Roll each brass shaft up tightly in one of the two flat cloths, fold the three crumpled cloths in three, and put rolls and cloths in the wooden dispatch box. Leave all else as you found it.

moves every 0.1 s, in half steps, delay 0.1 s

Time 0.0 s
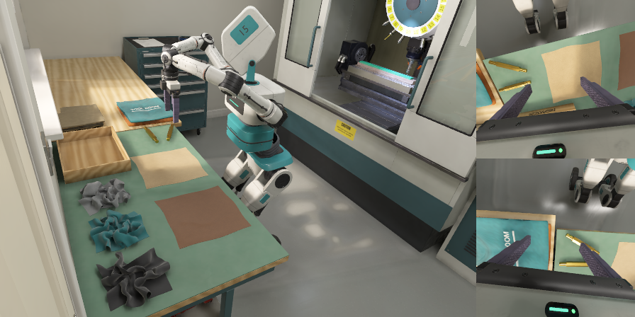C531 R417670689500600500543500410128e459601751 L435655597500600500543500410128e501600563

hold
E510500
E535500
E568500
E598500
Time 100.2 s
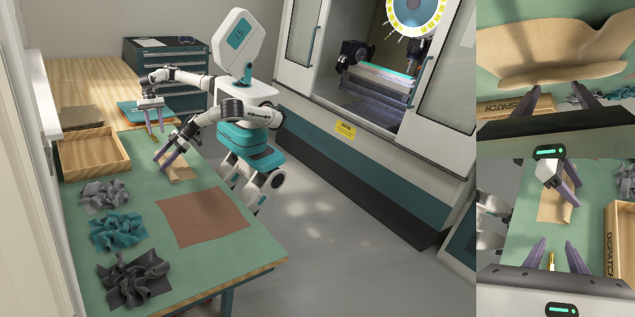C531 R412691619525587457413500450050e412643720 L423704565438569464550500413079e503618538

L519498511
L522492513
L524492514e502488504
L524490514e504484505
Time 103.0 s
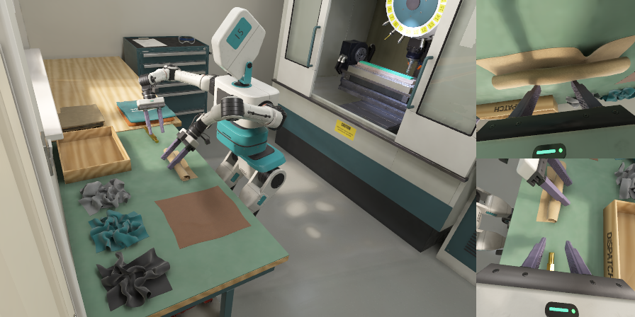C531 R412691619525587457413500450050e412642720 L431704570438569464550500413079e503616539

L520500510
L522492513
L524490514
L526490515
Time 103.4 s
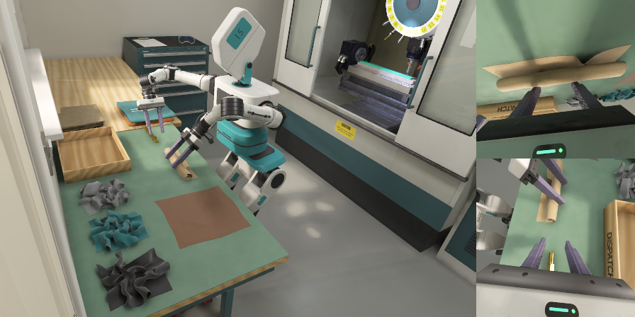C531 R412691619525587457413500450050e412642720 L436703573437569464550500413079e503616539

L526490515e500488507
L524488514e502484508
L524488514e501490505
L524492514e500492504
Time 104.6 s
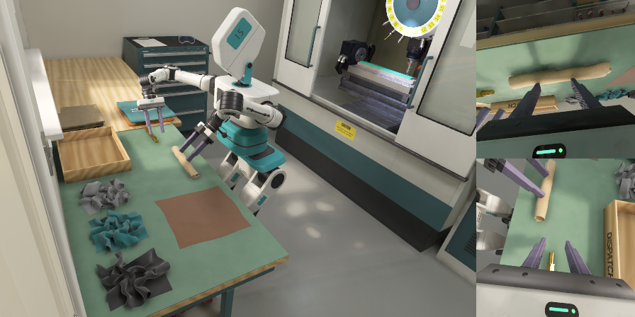C531 R412691619525587457413500450050e412643720 L451699582437568464550501413079e502612543

hold
hold
R497500501 L498504499
L499498497
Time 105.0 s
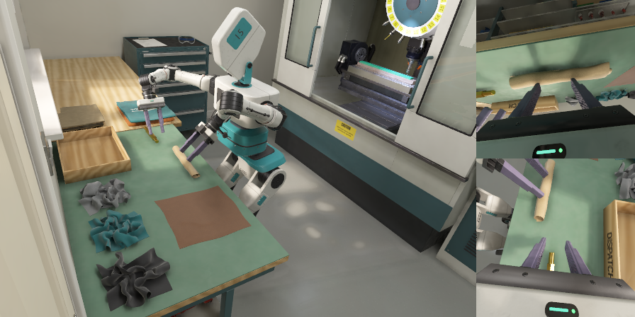C531 R412691619525587457413500450050e412643720 L451699582437569464550501413079e502612543

R498498503502500501500 L495490497500500496500
R496496507503500502500 L493480496
R491498515507500504500 L493468491501500494500
R486502524510500506500 L493462484504500489494e546470478
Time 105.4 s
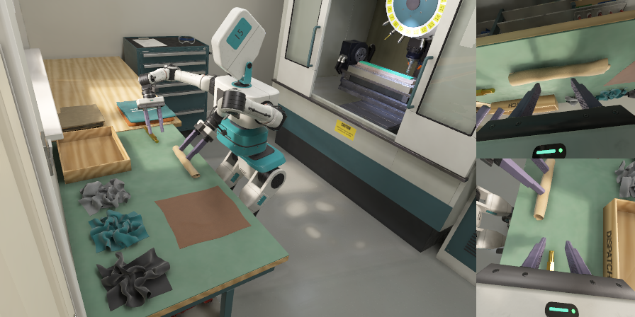C531 R411690620524588458413500450050e412642720 L451696581439571465550500413079e504611542

R480504534515498509500 L496462467509500485500
R474506543522498513500 L504464451512500479488
R473510545526498515500e498480492 L509468442513500478500
R472512546526498515500 L510470441513500478489
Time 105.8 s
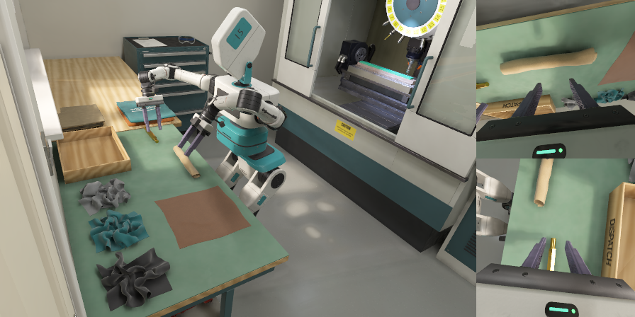C531 R406691628517594471414500449050e412641720 L451687573449581470550500413067e518606534

R473512545524496514500 L513472440513500478500
R475516541522496513500 L513472440513500478495
R480518534521498512500 L512474444512500477500
R483522529517498510500 L512476449511500478495
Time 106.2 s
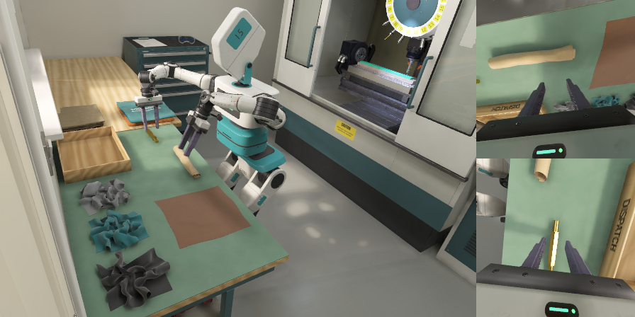C531 R401694638507599488415500447050e412638719 L454681559464591480550501413056e533609525

R485530526515498509500 L513478452510500480500
R488536521514498508500 L512480456510500480500
R492534514509498505500 L509488473505498487500
R497532505 L503496490e501494503
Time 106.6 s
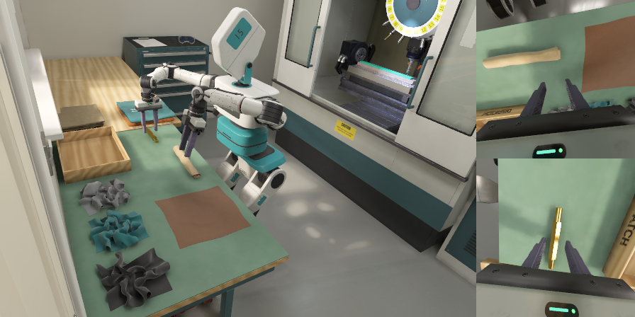C531 R397701643500600499416500446050e411639717 L456676550478597488550500413051e537611523

R499528502 Le501492503
R500522500 L500500500500500500500
R500514500
R500508500
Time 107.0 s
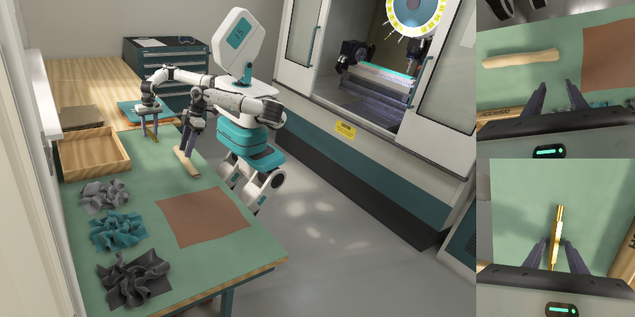C531 R397707643500600500416500445050e411640717 L457676549479597488550500414051e537610523

R500504500
hold
hold
E502500
E516498
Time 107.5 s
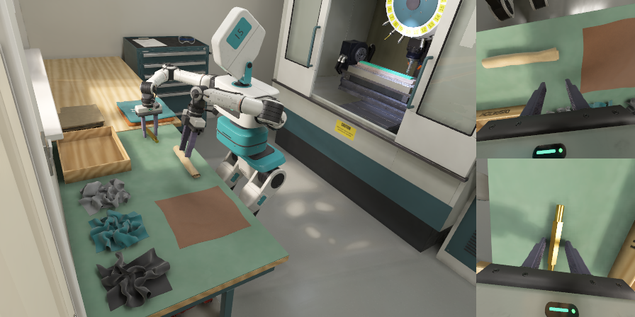C531 R397708643500600500416500446050e411641717 L457676549479597488550500414051e537610523

E542493
E574487
E605482
E629478
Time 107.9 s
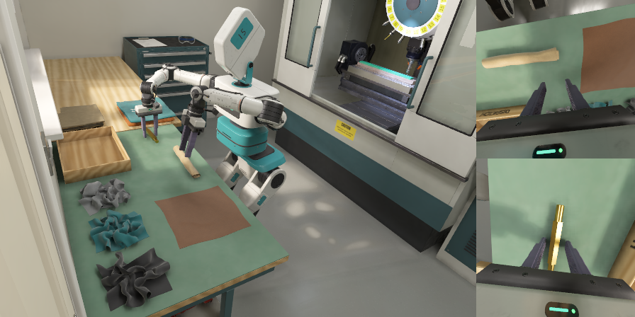C531 R397708643500600500416500446050e411641717 L456676549479597488550500414051e537610523

E644475
E646475
E637476
E617480
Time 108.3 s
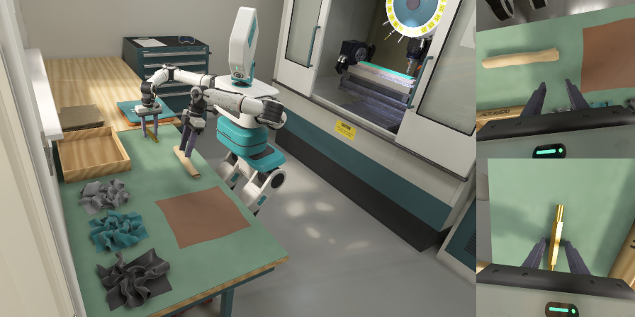C531 R397708643500600500416500446050e411641717 L457676549479597488550500414051e537610523

E589485
E554491
hold
hold
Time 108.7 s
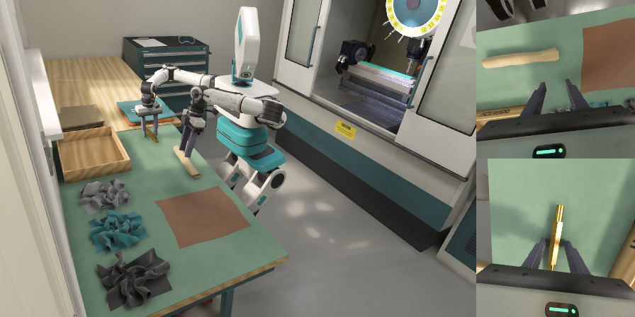C531 R397708643500600500416500446050e411641717 L456676549479597488550500414051e537610523

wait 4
R500500500500500500486
hold
hold
hold
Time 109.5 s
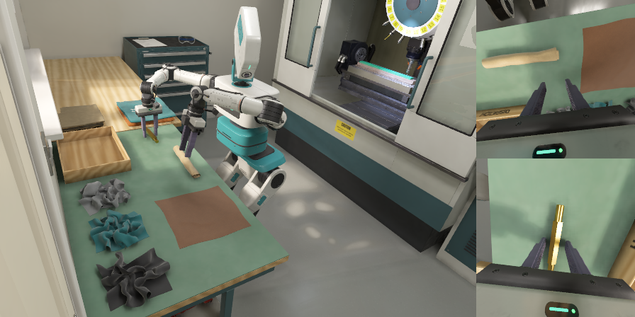C531 R397708643500600500416500446050e411641717 L456676549479597488550500414051e537610523

hold
hold
R500500500500500500492
hold
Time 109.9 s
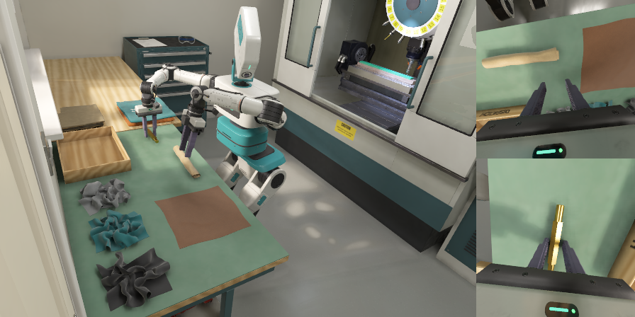C531 R397708643500600500416500446029e411641717 L457676549479597488550500414051e537610523

hold
R500500498500500500484
hold
hold
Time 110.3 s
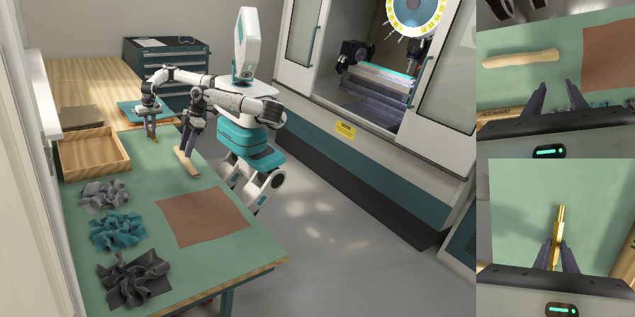C531 R397708643500600500416500445025e411641717 L456676549479597488550500414051e537610523

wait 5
R498496498
R498488498 L498500498
R501472496 L497500493
R503460494 L498500491
R506448491 L497500483500500498500
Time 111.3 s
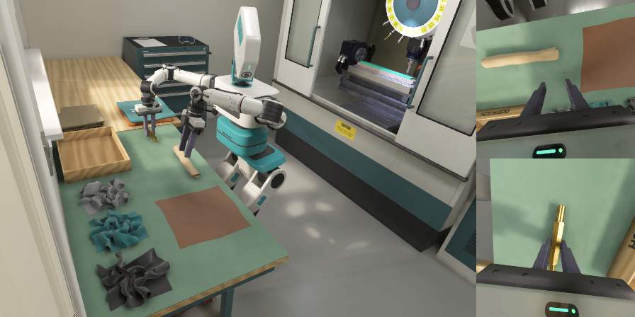C531 R397705643500600500416500446025e411640717 L456676549479597488550500414051e537610523

R510442482 L495500475503500496500
R517442465 L493502462503500494500
R526444448500502500500 L491504449503500493500
R532448439500504500500e489464439 L490506445503500493500
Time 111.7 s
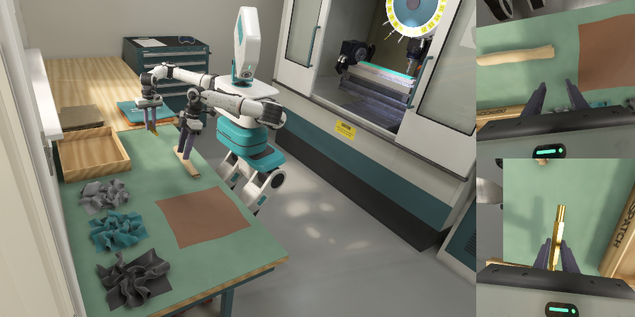C531 R400694638500600500416500446025e409636712 L455676543482598489550500414051e537612522

R533454433500504500500 L492506446503500493500
R534462429 L492504447503500493500
R536468428500502500500 L491506449503500493500
R536476428500504500500 L491506453503500493500e483504503
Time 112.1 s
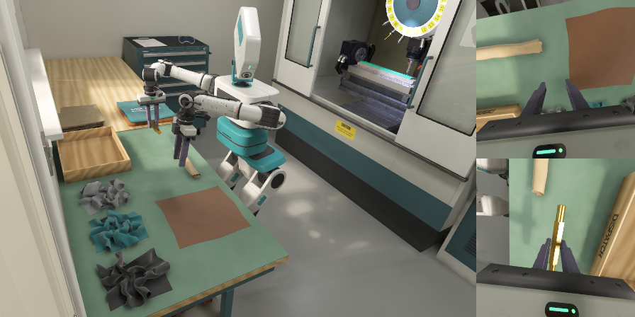C531 R407684624500600500415501448025e407629697 L453677531488599493550500413051e535615521

R539484426498506500500 L492506460503500493500e481504504
R539492424 L492506468503500494500e479506504
R539494424498504502500 L493508472503502494500
R541496424500506502500 L494508476503504494500
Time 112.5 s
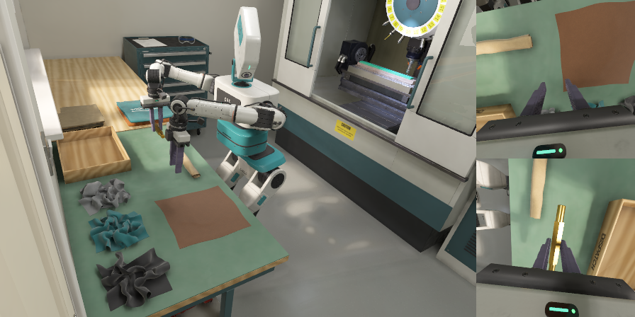C531 R415681607501600500413501451025e408626680 L451679522494600497550500413051e530617522

R539498424500506500500 L496506481501504494500
R536498432498506500500 L497504485501504494500
R531496443498504500500 L498506489501504496500
R522496461498502500500 L497504493500504498500
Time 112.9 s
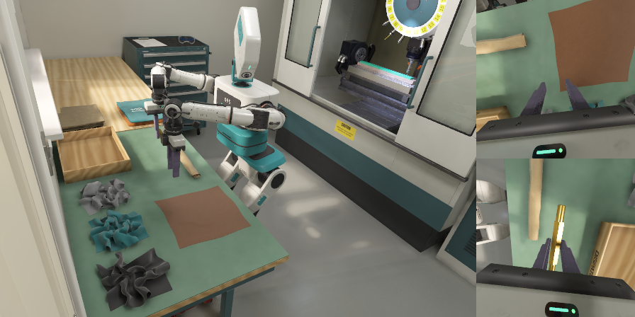C531 R424681590500600501411501455025e412624663 L450680517499600499547500412051e526618523

R513498476 L498502498500502498500
R506498489
R502496498
hold
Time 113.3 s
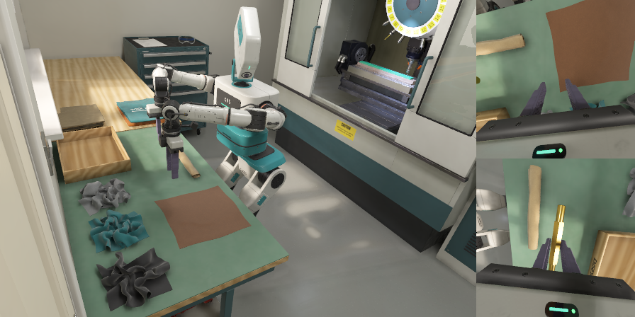C531 R427681584500600500410500456025e415624657 L449681516500600500546500411051e524619524

hold
hold
B500500504
R500496500500502500500 B500500510
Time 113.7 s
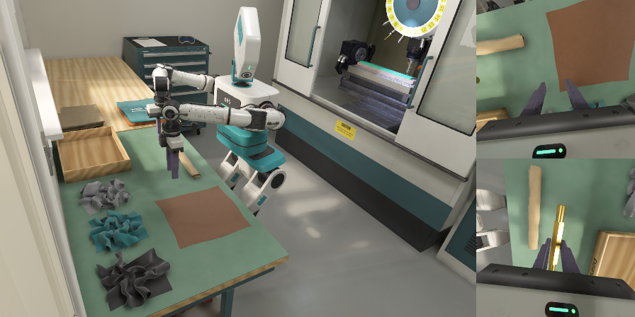C531 R427681584500600500410500456025e415624658 L450681516500600500546500411051e524619524

B500500518
B500500525
L502500498 B500500532
B500500538
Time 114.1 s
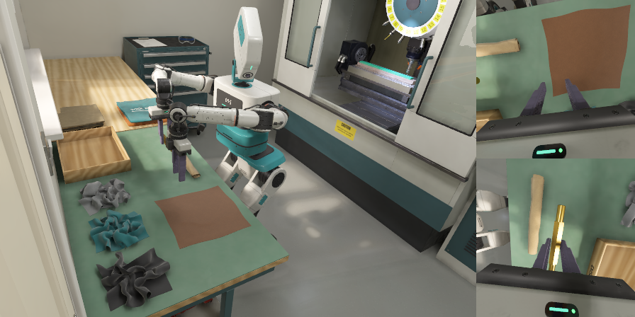C531 R432681578500600500413500451025e414624652 L458681511500600500551500414051e530619524

B500500544
R503496499 B500500550
L502498501 B500500556
B500500561
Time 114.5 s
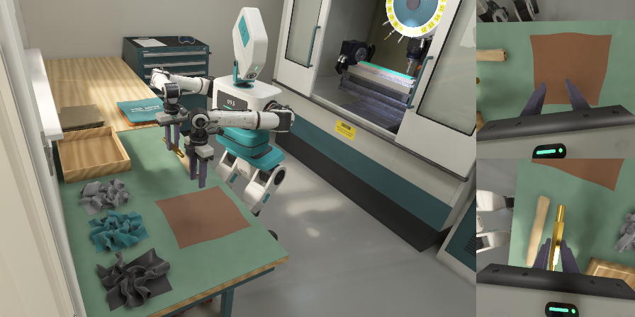C531 R443681564500600500421500439025e415624636 L478681503500600500563500422051e547619525

B500500566
L502500501 B500500570
B500500573
B500500576
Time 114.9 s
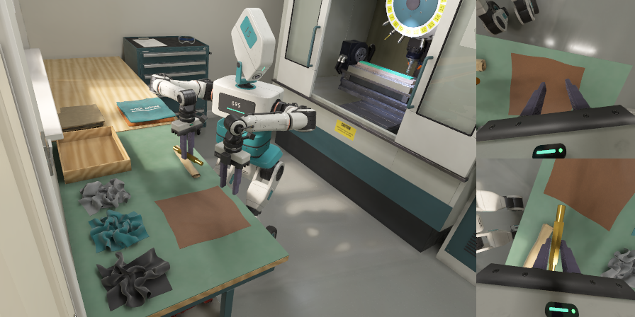C531 R462681548500600500436500423025e419624613 L510681495500600500578500437051e572619531

B500500579
R501496498499498502500 B500500580
B500500581
B500500581
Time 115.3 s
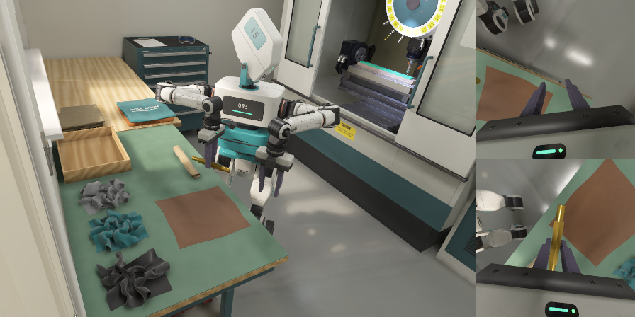C531 R488681535500600500457500410025e431624588 L548681496500600500591500458051e599619545

B500500581
B500500580
B500500578
B500500576
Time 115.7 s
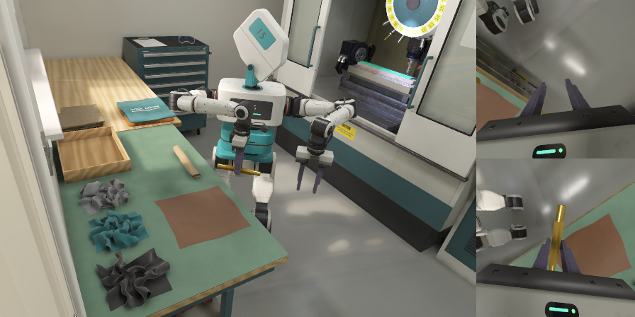C531 R518681528499600500481500402025e449624565 L585681505500600500598500483051e622619566

L500500500 B500500573
B500500570
B500500566
R499496502 B500500561
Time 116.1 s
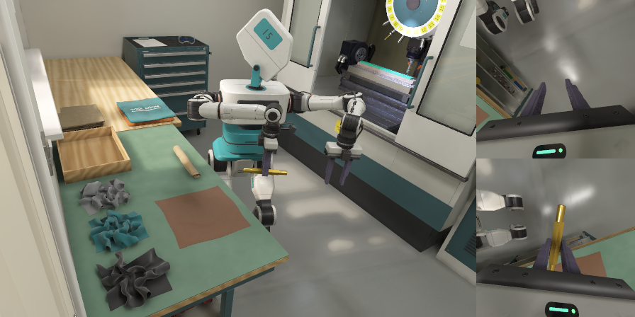C531 R544681529499600500504500400025e470624549 L615681522500600500600500505051e638619590

B500500556
R498496500 B500500551
B500500545
L498498500 B500500538
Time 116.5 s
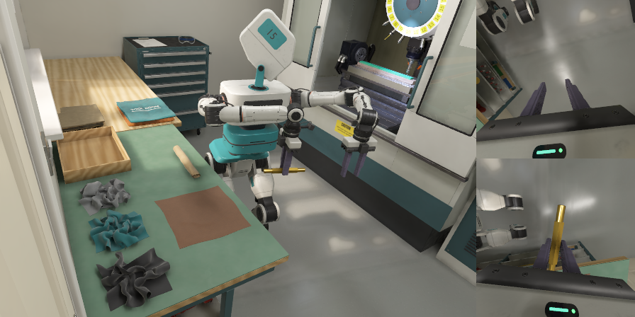C531 R564681534500600500521500402025e488624540 L635681538500600500598500522051e646619610

B500500532
L498500498 B500500525
R498498500 B500500518
R498498498502502498500 L498500498 B500500511
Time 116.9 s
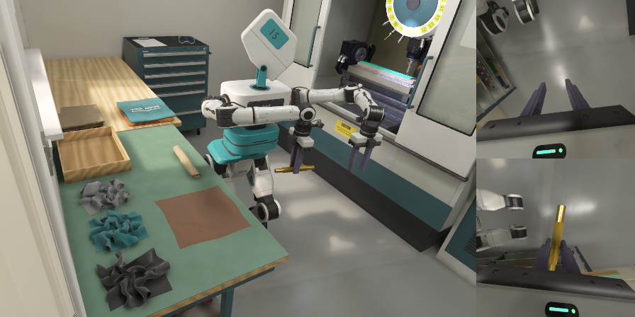C531 R574681537500600500530500404025e499624537 L645681548500600500595500531051e649619622

B501500504
R498496500500500500500 B507500500
B517500500
B528500500
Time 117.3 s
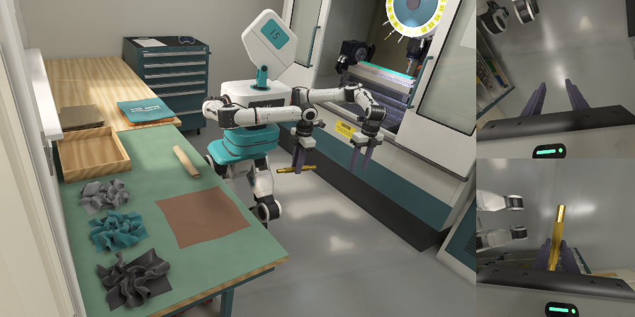C531 R576681536500600500530500405025e501624535 L646680548500600500595500532051e650619623

B538500500
B547500501
B554500501
B560500501
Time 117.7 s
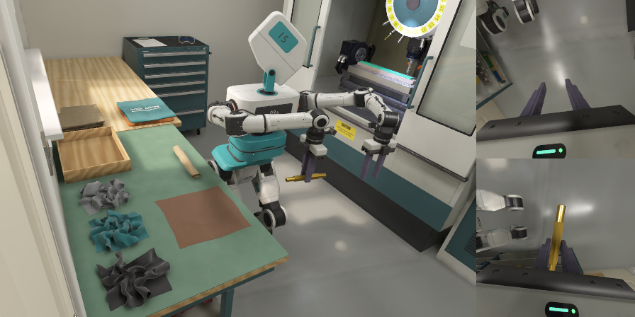C531 R584681520500600500530500405025e509624521 L655681532500600500595500532051e657619609

B563500501
B564500501
B563500501
B560500501
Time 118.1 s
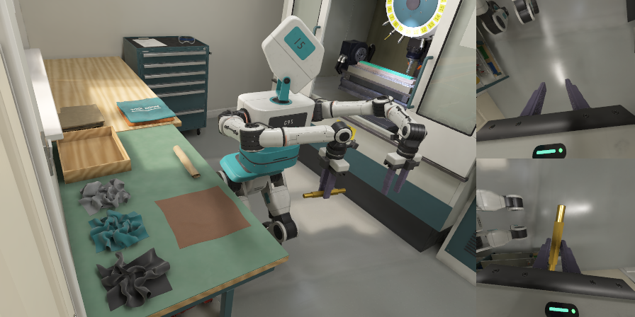C531 R598681495500600500531500405025e522624496 L668681507500600500595500532051e670619585

B556500501
B550500501
B541500501
B532500500
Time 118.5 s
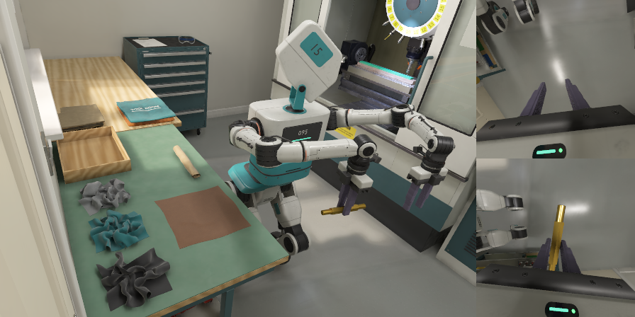C531 R610681473500600500531500405025e534624473 L680681486500600500594500533051e682619563

B522500500
B511500500
B502500498
B499500493
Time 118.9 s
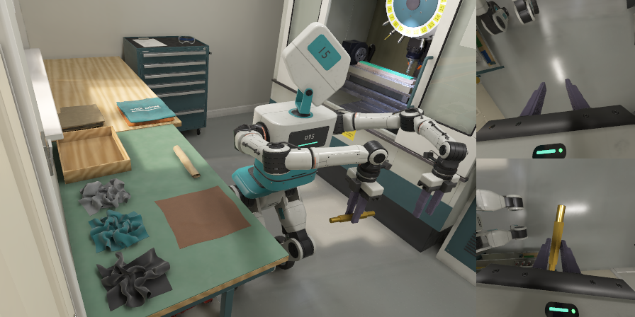C531 R613681466500600500531500405025e539624464 L684681478500600500594500533051e687619553

B499500485
B500500477
B501500469
R498496500 B501500463
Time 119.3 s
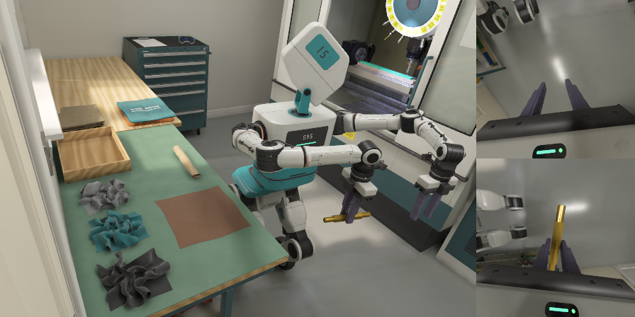C531 R607681464500600500526500403025e534624466 L678681473500600500596500527051e686619549

L498500498 B500500456
B500500450
B500501444
B500501439
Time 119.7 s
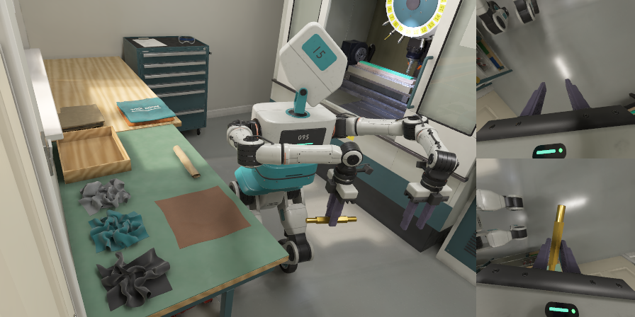C531 R590681459500600500511500401025e519624471 L662681457500600500599500513051e681619532

B500500434
R498496500 L498498500 B500499430
L498498501500502500500 B500500427
B500500424
